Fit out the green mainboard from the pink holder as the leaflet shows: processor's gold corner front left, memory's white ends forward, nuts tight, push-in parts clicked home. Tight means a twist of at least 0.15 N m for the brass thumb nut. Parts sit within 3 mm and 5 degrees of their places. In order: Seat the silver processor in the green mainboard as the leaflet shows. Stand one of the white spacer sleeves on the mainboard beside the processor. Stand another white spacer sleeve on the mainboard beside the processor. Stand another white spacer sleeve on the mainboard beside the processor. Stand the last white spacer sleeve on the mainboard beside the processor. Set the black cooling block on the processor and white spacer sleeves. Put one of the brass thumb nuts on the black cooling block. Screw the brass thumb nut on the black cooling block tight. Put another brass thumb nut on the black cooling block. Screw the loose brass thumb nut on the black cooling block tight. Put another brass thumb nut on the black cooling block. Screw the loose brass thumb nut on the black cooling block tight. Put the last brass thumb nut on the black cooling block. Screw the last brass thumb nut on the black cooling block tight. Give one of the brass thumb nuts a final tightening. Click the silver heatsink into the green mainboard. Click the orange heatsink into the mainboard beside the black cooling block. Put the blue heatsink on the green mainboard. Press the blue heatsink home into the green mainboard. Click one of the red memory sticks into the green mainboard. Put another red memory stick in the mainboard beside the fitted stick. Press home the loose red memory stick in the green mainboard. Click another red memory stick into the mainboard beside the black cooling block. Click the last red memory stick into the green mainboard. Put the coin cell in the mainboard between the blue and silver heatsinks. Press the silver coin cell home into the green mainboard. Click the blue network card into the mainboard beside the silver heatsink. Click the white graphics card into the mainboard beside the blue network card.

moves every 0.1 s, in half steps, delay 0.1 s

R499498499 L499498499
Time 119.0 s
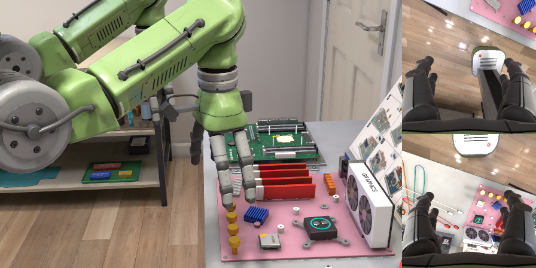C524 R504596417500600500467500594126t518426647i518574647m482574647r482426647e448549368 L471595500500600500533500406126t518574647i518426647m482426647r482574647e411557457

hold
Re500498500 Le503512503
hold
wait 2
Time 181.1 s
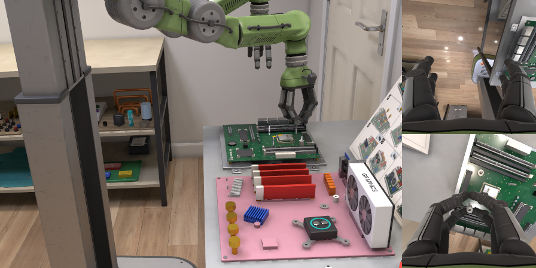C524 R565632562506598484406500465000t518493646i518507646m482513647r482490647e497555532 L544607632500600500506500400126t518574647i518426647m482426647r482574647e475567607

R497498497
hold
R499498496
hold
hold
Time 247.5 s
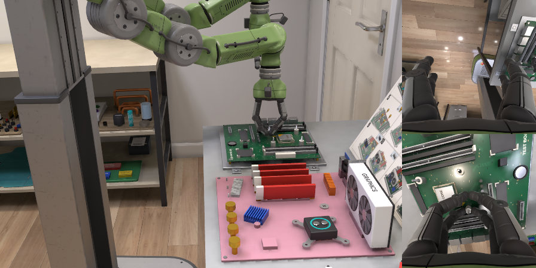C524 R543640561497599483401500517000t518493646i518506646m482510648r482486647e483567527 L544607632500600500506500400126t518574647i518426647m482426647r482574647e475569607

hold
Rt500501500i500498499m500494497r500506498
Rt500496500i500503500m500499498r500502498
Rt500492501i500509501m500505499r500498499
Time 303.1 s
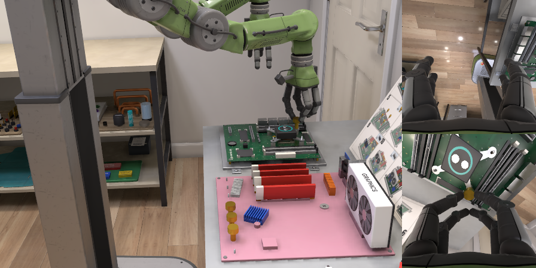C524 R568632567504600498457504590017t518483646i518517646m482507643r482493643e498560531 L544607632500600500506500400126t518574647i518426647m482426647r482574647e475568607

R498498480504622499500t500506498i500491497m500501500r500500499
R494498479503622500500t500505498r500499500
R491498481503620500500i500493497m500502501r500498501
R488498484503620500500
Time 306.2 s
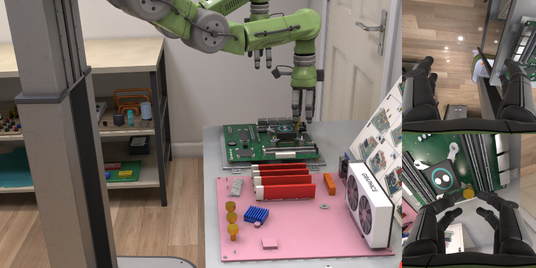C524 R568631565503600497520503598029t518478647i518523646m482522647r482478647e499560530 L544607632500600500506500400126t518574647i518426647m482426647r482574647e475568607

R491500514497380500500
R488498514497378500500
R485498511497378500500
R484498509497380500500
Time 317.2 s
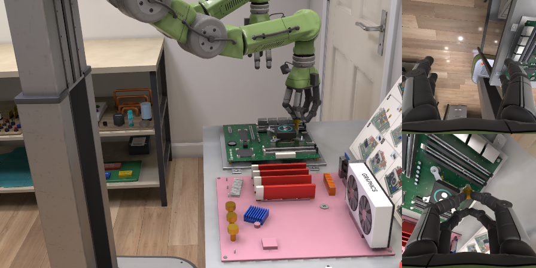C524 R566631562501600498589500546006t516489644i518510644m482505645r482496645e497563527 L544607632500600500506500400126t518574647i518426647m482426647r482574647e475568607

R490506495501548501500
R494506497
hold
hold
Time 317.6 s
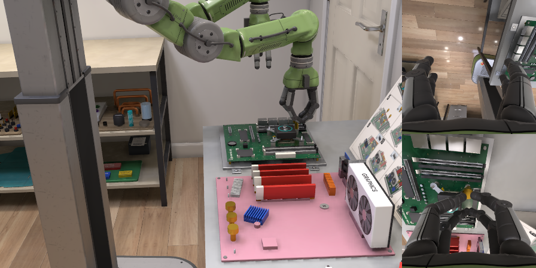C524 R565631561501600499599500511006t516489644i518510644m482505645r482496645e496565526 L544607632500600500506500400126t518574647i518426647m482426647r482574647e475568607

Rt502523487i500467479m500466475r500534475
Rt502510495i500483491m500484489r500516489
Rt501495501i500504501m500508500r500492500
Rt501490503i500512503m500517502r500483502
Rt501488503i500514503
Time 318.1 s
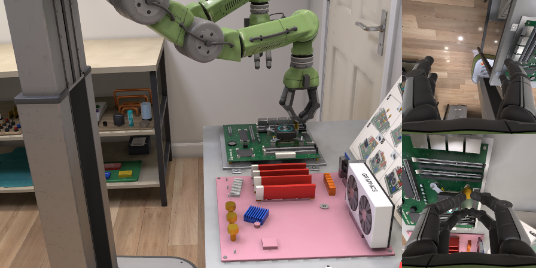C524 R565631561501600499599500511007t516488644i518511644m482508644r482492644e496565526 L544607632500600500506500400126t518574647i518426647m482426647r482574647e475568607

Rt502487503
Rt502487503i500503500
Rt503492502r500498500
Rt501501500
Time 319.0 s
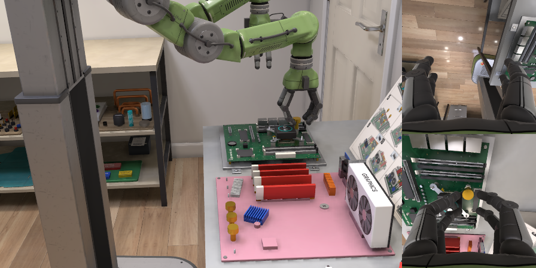C524 R564632561500600499600500510029t519477647i518522647m482522647r482478647e495565526 L544607632500600500506500400126t518574647i518426647m482426647r482574647e475568607

R495478491t500499500e496516496
R487472474500496500500r500499500e488520487
R477474448499492499500e474522472
R464488422500488500500e458532457 Le503500500
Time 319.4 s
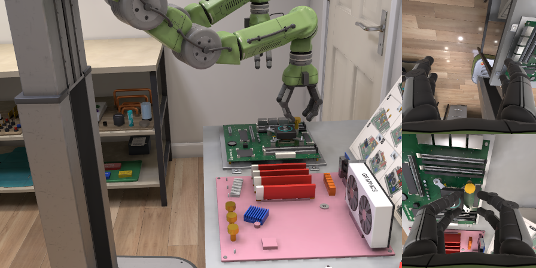C524 R563628557501600499599499511031t519477647i518523647m482523647r482477647e494568525 L544607632500600500506500400126t518574647i518426647m482426647r482574647e475569607

R459496405500486500500
R458502398499484501500
R456504396499482501500
R458502398499480501500
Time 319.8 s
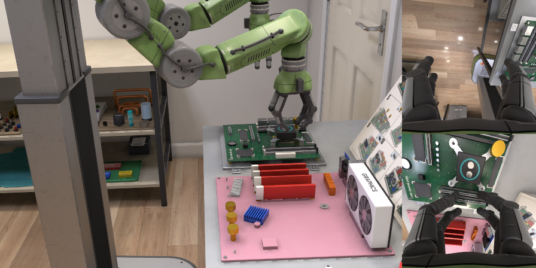C524 R555627538501600499598499522031t519477647i518523647m482524647r482477647e483576515 L544607632500600500506500400126t518574647i518426647m482426647r482574647e475569607

R456502396497480500500
R456502396497478500500
R456502396499478501500
R456502396499478501500
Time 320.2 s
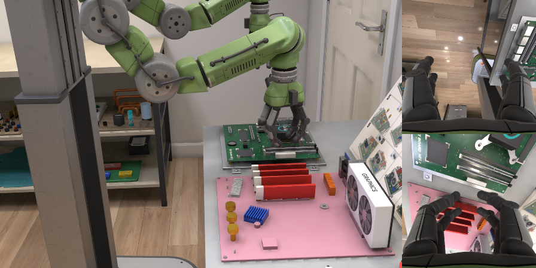C524 R546627518502600499593498536031t519477647i518523647m482524647r482477647e471581506 L544607632500600500506500400126t518574647i518426647m482426647r482574647e475569607

R456502396499478501500
R458502398497476500500
R458502398497476500500
R456502396499476501500
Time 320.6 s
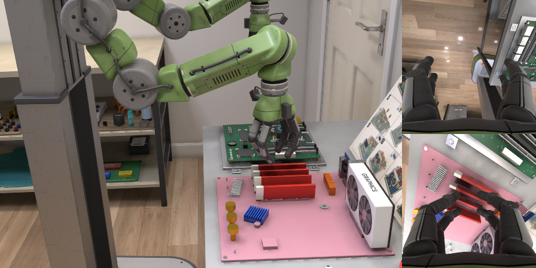C524 R537628497503600499586498551031t519477647i518523647m482524647r482477647e461582500 L544607632500600500506500400126t518574647i518426647m482426647r482574647e475569607

R455502398499478501500
R455502398497478500500
R456502396497478500500
R456502396499480501500
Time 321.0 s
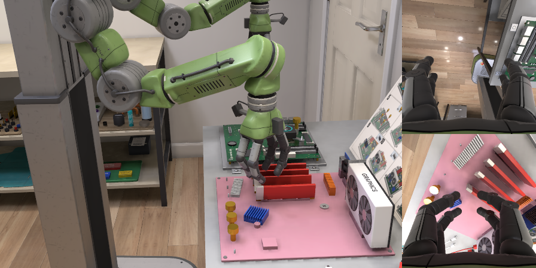C524 R527628473503600500576498565031t519477647i518523647m482524647r482477647e454582498 L544607632500600500506500400126t518574647i518426647m482426647r482574647e475569607

R455502398499482501500
R456502402497482500500
R459502405497484500500
R464506416497486500500
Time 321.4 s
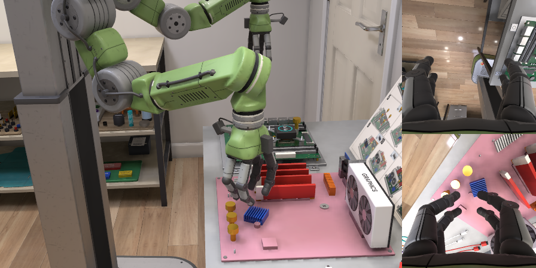C524 R518628453503600500567498574031t519477647i518523647m482524647r482477647e454582495 L544607632500600500506500400126t518574647i518426647m482426647r482574647e475569607

R472514434499490501500
R479522457
R490524480
R497518494
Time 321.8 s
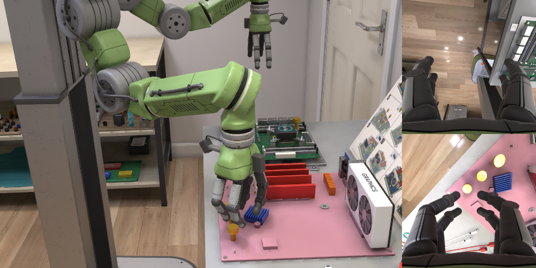C524 R514632444503600501564498577031t519477647i518523647m482524647r482477647e455582493 L544607632500600500506500400126t518574647i518426647m482426647r482574647e475569607

R499508501497500500500
hold
R499500501
hold
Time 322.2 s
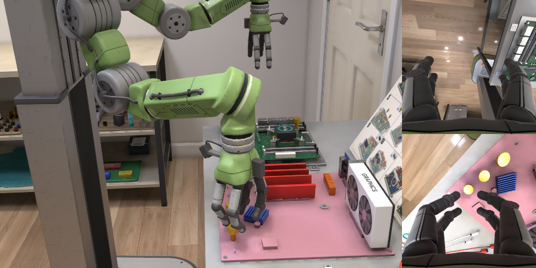C524 R514634444503600499564499577031t519477647i518523647m482524647r482477647e454582493 L544607632500600500506500400126t518574647i518426647m482426647r482574647e475569607

hold
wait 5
R496498501
hold
R499500501
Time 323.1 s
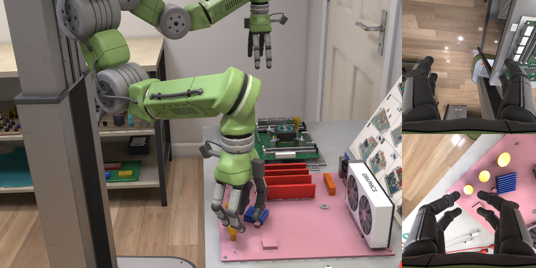C524 R514634444503600499564499577031t519477647i518523647m482524647r482477647e454582493 L544607632500600500506500400126t518574647i518426647m482426647r482574647e475569607

hold
hold
R497516500501500501500
R497530500503500506500
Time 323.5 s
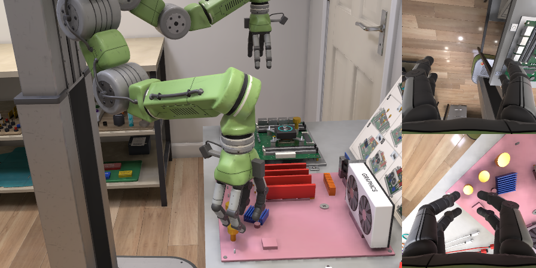C524 R514635444502600500564499577031t519477647i518523647m482524647r482477647e454582493 L544607632500600500506500400126t518574647i518426647m482426647r482574647e475569607

R499534499
R501524499
R499514501
hold
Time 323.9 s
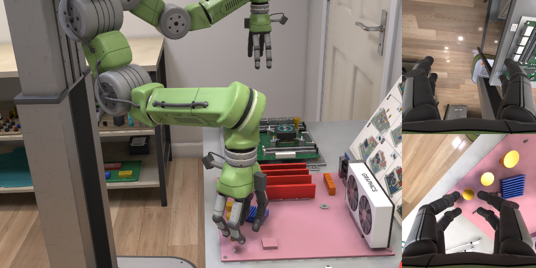C524 R514640444500600501564500577031t519477647i518523647m482524647r482477647e455583492 L544607632500600500506500400126t518574647i518426647m482426647r482574647e475569607

hold
hold
Rt500503500i500497500m500497500r500503500
Rt500505500i500495500m500495500r500505500
Rt500505500i500495500m500495500r500505500
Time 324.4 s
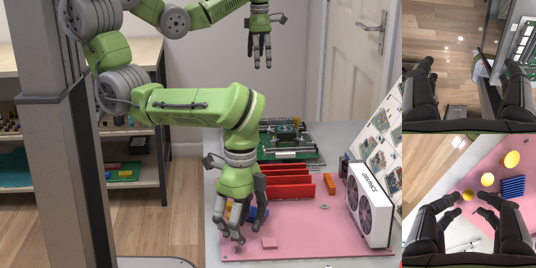C524 R514641444500600500564500577028t519478647i518522647m482522647r482478647e455583493 L544607632500600500506500400126t518574647i518426647m482426647r482574647e475569607

Rt500505500i500495500m500494500r500505500
Rt500503499i500495499m500495499r500505499
Rt500512495i500483493m500483493r500517493
Rt500519491i500473487m500474487r500526487
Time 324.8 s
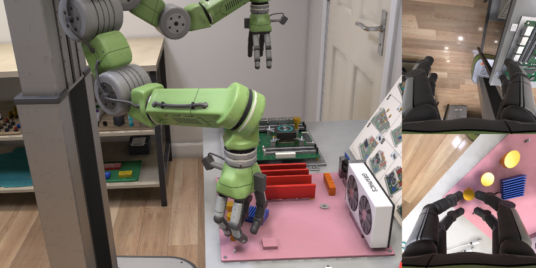C524 R514641444500600500564500577019t519483647i518518647m482515646r482485646e455583493 L544607632500600500506500400126t518574647i518426647m482426647r482574647e475569607

Ri500473487
Ri500475488m500486493r500514493
Rt500517494i500477490m500488495r500512495
Rt500516493i500478490m500489495r500511495
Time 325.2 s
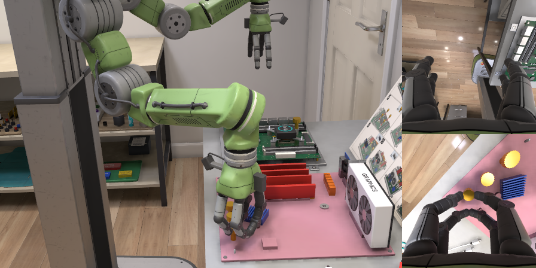C524 R514641444500600500564500577016t519484646i518516646m482505642r482494642e455583493 L544607632500600500506500400126t518574647i518426647m482426647r482574647e475569607

Rt500515495i500479492m500491496r500510496
R497488500t500513495i500481493m500493497r500508497
R499474501500498500500t500512496i500483494m500494498r500506498
R504458510500494500500t500510496i500485494m500497498r500504498
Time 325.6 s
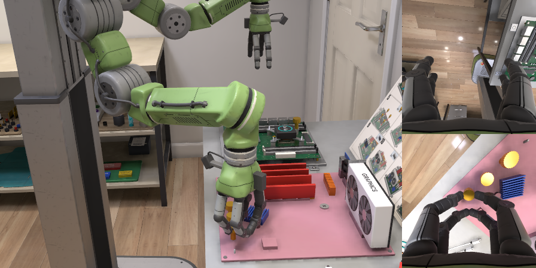C524 R514638444500600500564500577016t519484646i518516646m482506643r482494643e455583493 L544607632500600500506500400126t518574647i518426647m482426647r482574647e475569607

R509448524500484500500t500508497i500488496m500499500r500501500
R521450546500462500500t500507497i500490496m500501500r500499500
R532456568500438500500t500506498i500491497m500502501r500498501
R538468577497424500500t500505498i500492498r500498501
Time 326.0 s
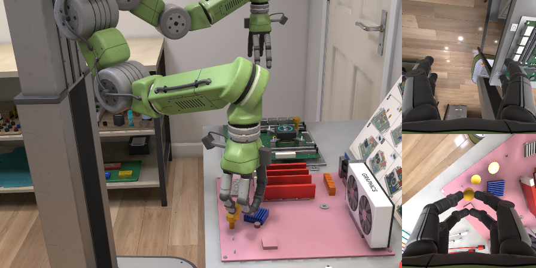C524 R517630450500600500548500588017t519484647i518517646m482507643r482493643e455581493 L544607632500600500506500400126t518574647i518426647m482426647r482574647e475569607

R536480578497422500500i500492497
R532488576500422500500
R528492572500422500500i500492497m500501500
R525494569500420500500
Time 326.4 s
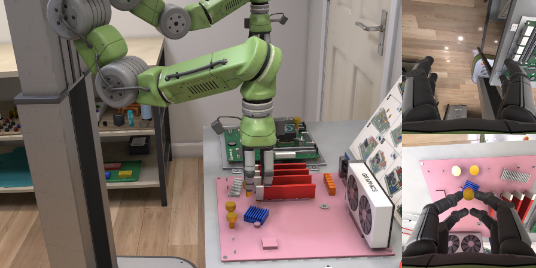C524 R525626466500600498494502600018t519483647i518517646m482508644r482491644e455579496 L544607632500600500506500400126t518574647i518426647m482426647r482574647e475569607

R521496567500422500500t500507497i500491497m500499499r500501499
R521496565500422500500
R519498562500422500500t500508497i500490496m500498499r500502499
R516496559500422500500t500509497i500487496m500496499r500504499
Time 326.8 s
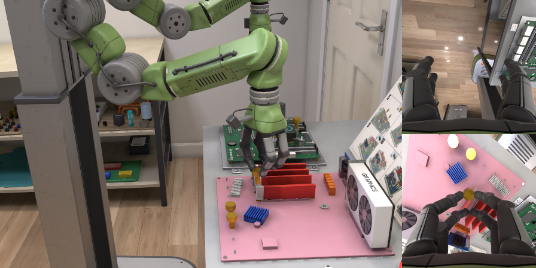C524 R530625480501600497441503580017t519484646i518517646m482508643r482492643e456578498 L544607632500600500506500400126t518574647i518426647m482426647r482574647e475569607

R512496557500422500500t500510496i500486494m500495498r500505498
R512496554500422500500
R512498554500420500500t500509497i500487495m500497499r500503499
R513496550500422500500i500488496m500498499r500502499
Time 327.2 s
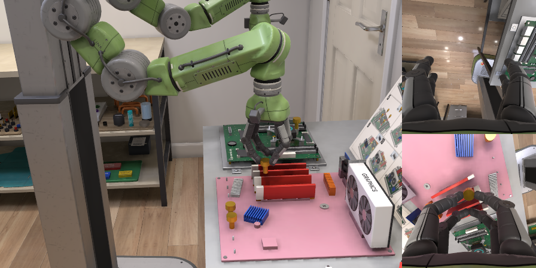C524 R533625492502600497407503536017t519484646i518516646m482507643r482494643e457577499 L544607632500600500506500400126t518574647i518426647m482426647r482574647e475569607

R512496549500422500500
R512496546500422500500t500508497i500489496r500501499
R509498546500422500500m500499500
R512496543499422499500t500507497i500490496r500501500
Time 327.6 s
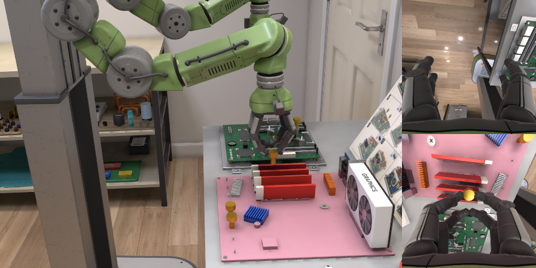C524 R537624502502600498402502480017t519484646i518517646m482507643r482493643e459575501 L544607632500600500506500400126t518574647i518426647m482426647r482574647e475569607

R512496543499420499500
R514496542500422500500m500499500
R515496540500422500500
R517496539499422501500t500508497i500488496m500498499r500502499
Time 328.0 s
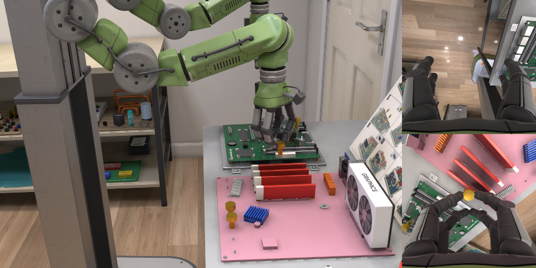C524 R540624512503600499433501426017t519484646i518517646m482507644r482493644e463573503 L544607632500600500506500400126t518574647i518426647m482426647r482574647e475569607

R518496538499420501500
R520496539500420500500
R522496539500422500500
R527494541500422500500
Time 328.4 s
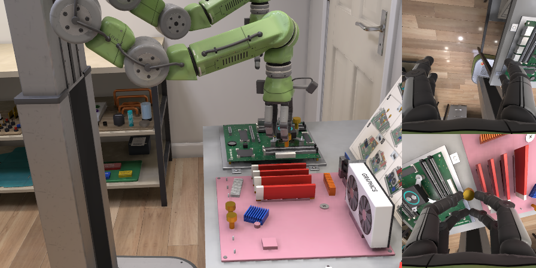C524 R544623519503600499477500403017t519484646i518517646m482507643r482493643e466571504 L544607632500600500506500400126t518574647i518426647m482426647r482574647e475569607

R529494544499422499500
R532496547499422499500
R535496550497422500500
R537494553499422501500
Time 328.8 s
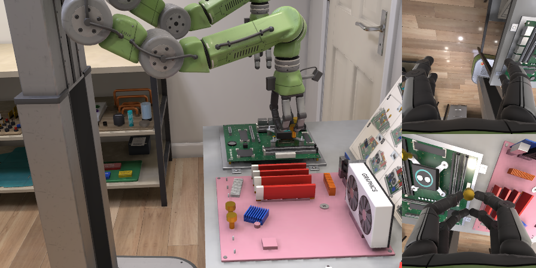C524 R552623530502600499539498408017t519484646i518517646m482507643r482493643e476566509 L544607632500600500506500400126t518574647i518426647m482426647r482574647e475569607

R539496557500422500500
R536502554500434500500
R531512545499448499500
R519518526500470497500
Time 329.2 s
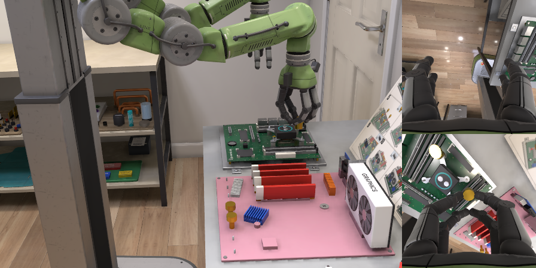C524 R560624541502600499577498436017t519484646i518517646m482507643r482493643e486562515 L544607632500600500506500400126t518574647i518426647m482426647r482574647e475569607

R505522509
R497514497
hold
hold
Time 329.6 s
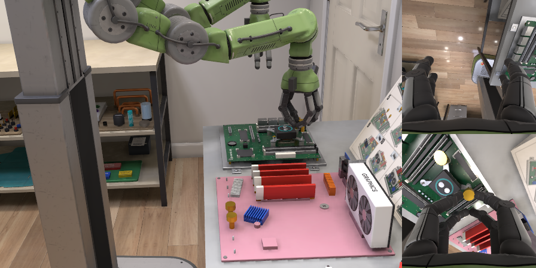C524 R561627542503600499580497440017t519484646i518517646m482507643r482493643e487562516 L544607632500600500506500400126t518574647i518426647m482426647r482574647e475569607

R499498499
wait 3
R499498496
hold
hold
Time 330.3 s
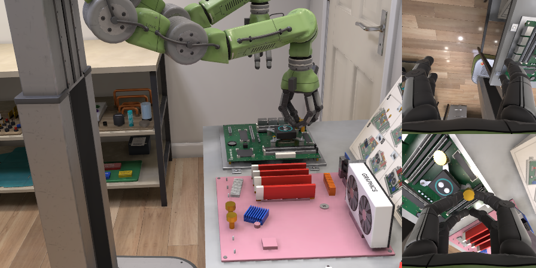C524 R561627542503600499580497440017t519484646i518517646m482507643r482493643e487563516 L544607632500600500506500400126t518574647i518426647m482426647r482574647e475569607

hold
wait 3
R497504500501500504500
R497512500503500506500
R499516499501502504500
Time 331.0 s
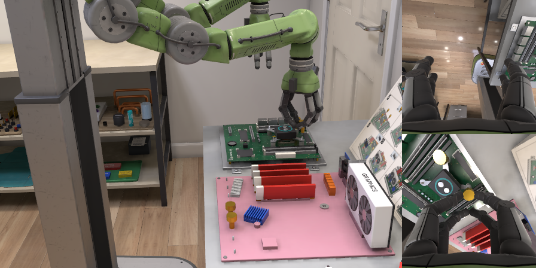C524 R561628542501600500580500440017t519484646i518517646m482507643r482493643e488562516 L544607632500600500506500400126t518574647i518426647m482426647r482574647e475569607

R497520497
R499516499
R496514498
R496508498
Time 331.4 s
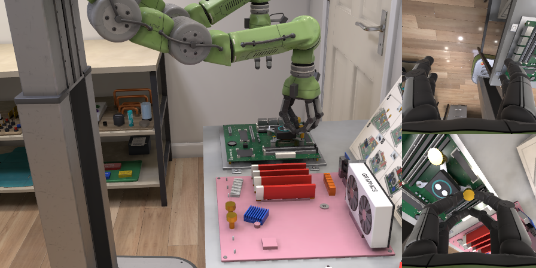C524 R561632542500600500579500439017t519484646i518517646m482507643r482493643e489563516 L544607632500600500506500400126t518574647i518426647m482426647r482574647e475569607

hold
hold
R497500503501522499500
R494498505501550499500
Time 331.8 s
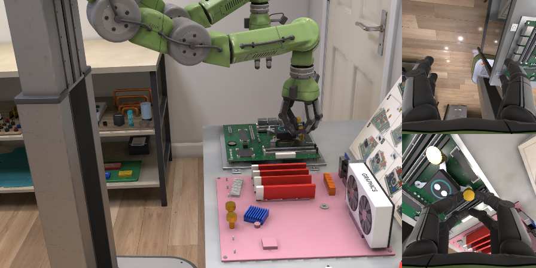C524 R561632542500600500579500438017t519484646i518517646m482507643r482493643e488563516 L544607632500600500506500400126t518574647i518426647m482426647r482574647e475569607

R491498508503582500500
R491500514503606500500
R494498517503616500500
R496498517504618499500
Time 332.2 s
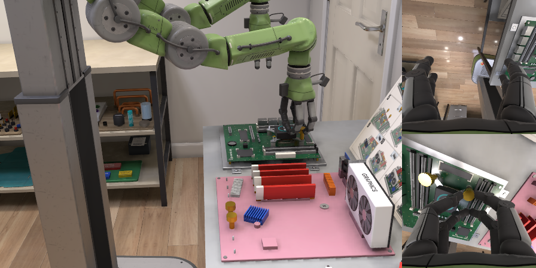C524 R559632545501600501528501404017t518484646i518516646m482507643r482493643e487565516 L544607632500600500506500400126t518574647i518426647m482426647r482574647e475569607

R502498517504618499500
R505498517503618497500
R508498514501620499500
R511498512504620499500
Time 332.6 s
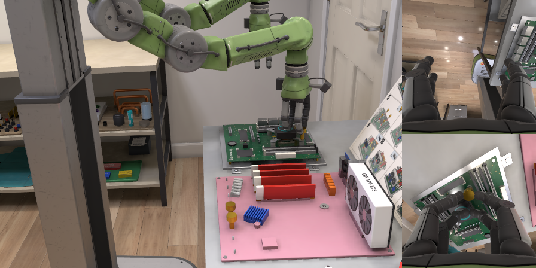C524 R560632549503600502438503421017t518483646i518516646m482507643r482493643e487568518 L544607632500600500506500400126t518574647i518426647m482426647r482574647e475569607

R514498509504620499500
R517498506504618499500
R517498501504618499500
R517498498504620499500
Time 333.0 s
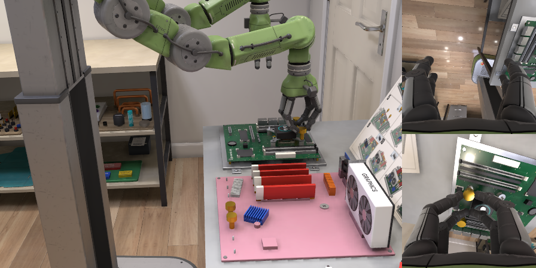C524 R563632551505600501401505484017t518484646i518517646m482507643r482493643e489568519 L544607632500600500506500400126t518574647i518426647m482426647r482574647e475569607

R516498494503620497500
R516498491501618499500
R513498488503618500500
R511498485504620499500
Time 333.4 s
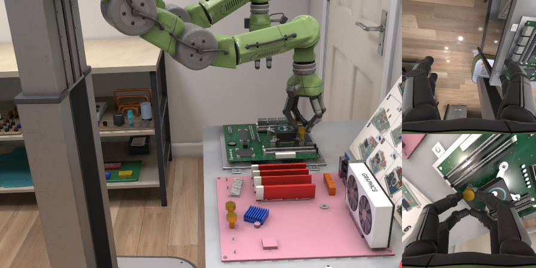C524 R567632549505600498431505572017t518484646i518517646m482507643r482493643e493567520 L544607632500600500506500400126t518574647i518426647m482426647r482574647e475569607

R505498482503618497500
R502498482503618497500
R498498480503618500500
R495498480503618500500
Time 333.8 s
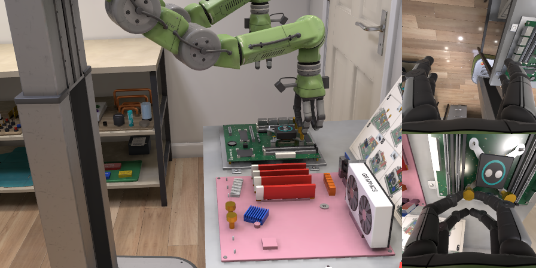C524 R568632546504600497498503600017t518483646i518516646m482507643r482493643e494567520 L544607632500600500506500400126t518574647i518426647m482426647r482574647e475569607

R492498483504620499500
R488498484503620497500
R485498487503618500500
R482498489503618500500
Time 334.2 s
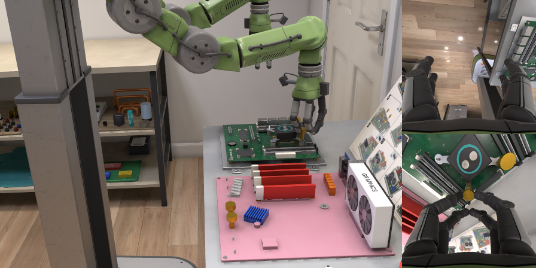C524 R567632543502600497574501568017t518483646i518516646m482507643r482493643e493569518 L544607632500600500506500400126t518574647i518426647m482426647r482574647e475569607

R480498493504620499500
R480498496504612499500
R487498498503572500500
R494498500500528500500
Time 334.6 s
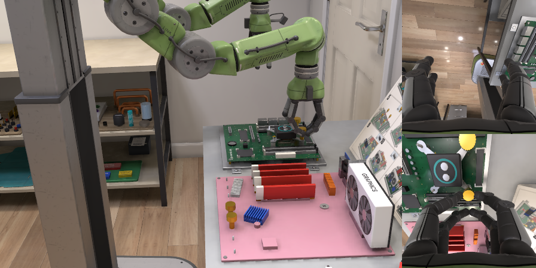C524 R563632541500600499600500494017t518483646i518516646m482507643r482493643e491571516 L544607632500600500506500400126t518574647i518426647m482426647r482574647e475569607

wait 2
Rt500507497i500492497r500501499
Rt500502499i500497499m500499500r500501500
Rt500499500i500501500m500501500r500499500
Rt500499500i500501500m500502500r500499500
Rt500498500i500502500m500502500r500498500
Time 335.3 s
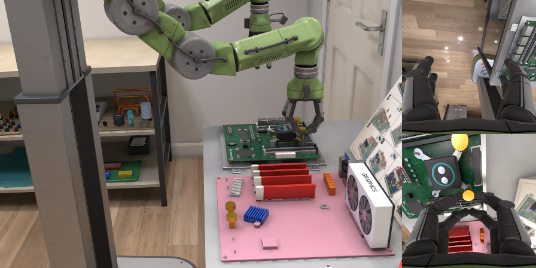C524 R563632541500600498599500489021t518481647i518518647m482508643r482492643e490571516 L544607632500600500506500400126t518574647i518426647m482426647r482574647e475569607

Rt500498500i500502500m500503500r500497500
Rt500496500i500505500m500508501r500492501
Rt500497500i500504500m500510502r500490502
Rm500510502r500490502
Rm500507502r500493502
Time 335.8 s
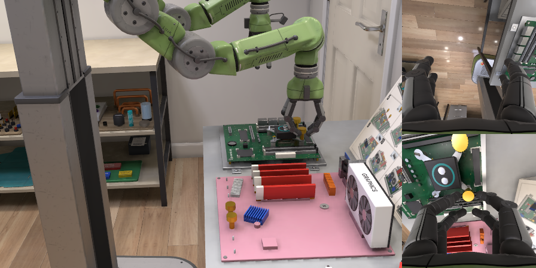C524 R563632542500600498599500489028t518478647i518522647m482515644r482485644e490571516 L544607632500600500506500400126t518574647i518426647m482426647r482574647e475569607

R499500499500496500500
R501500499500478500500m500502501r500498501
R504498499500452500500
R510494502499418501500r500499500
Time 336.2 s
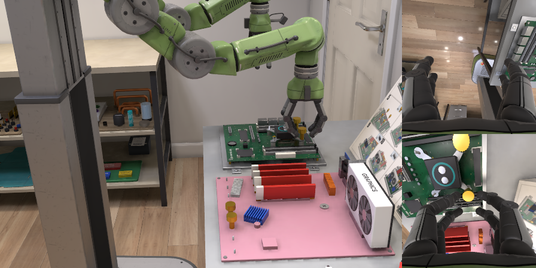C524 R564632542500600498600500500029t518477647i518523647m482522646r482479646e491571517 L544607632500600500506500400126t518574647i518426647m482426647r482574647e475569607

R514492503497394500500m500501500
R515494508497382500500
R511496509497380500500
R507498513497380500500
